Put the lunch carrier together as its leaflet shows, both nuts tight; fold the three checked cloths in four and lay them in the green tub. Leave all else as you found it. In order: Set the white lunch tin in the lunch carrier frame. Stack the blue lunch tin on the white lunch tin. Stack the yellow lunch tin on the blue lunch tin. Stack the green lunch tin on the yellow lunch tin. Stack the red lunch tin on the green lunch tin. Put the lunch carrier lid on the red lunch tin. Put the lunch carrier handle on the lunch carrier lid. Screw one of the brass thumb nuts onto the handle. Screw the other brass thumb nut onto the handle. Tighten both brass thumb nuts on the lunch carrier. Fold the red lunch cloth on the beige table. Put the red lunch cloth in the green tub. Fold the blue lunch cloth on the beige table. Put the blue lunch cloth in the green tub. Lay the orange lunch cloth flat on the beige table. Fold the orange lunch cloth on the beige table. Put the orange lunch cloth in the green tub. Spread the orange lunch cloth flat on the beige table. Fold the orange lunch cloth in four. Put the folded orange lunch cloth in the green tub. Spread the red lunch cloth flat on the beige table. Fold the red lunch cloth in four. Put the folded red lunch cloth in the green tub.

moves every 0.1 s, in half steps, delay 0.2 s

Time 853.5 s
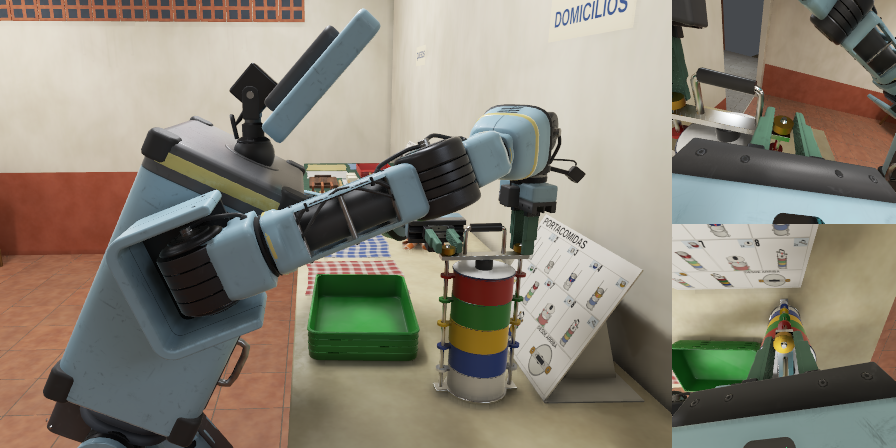C514 R585565484500600500512500401027e534522428 L550563480508509401400500492026e503575596

hold
R500502500500538500500
R500502500498576500500
R500502500498590500500e496490506
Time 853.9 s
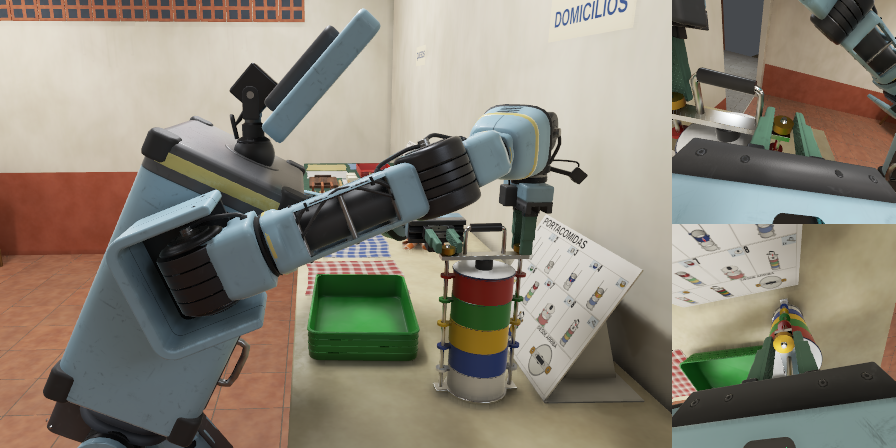C514 R585565484500600500508500400027e534522428 L550563480508509401400500492026e503575596

R500502500500592500500
R500502500500594500500
R500502500500586500500
R500502500500554500500e498492504
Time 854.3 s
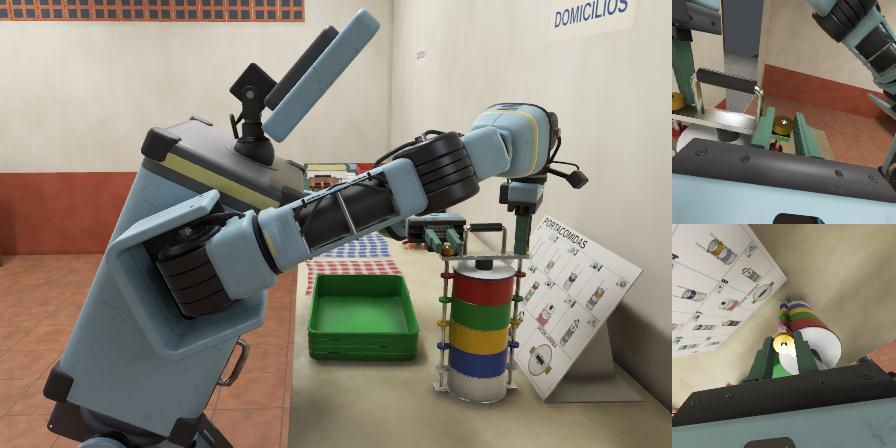C514 R585565484500600500441500420027e533520428 L550563480508509401400500492026e503575596

hold
hold
hold
hold
